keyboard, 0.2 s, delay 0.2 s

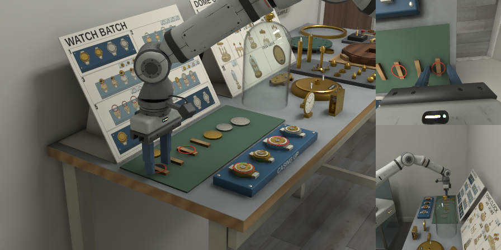R -68 541 997, 1 100 0, -59 0 -81, 43. Camera 565, 0 41 91, 100 1 0

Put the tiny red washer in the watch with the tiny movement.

-
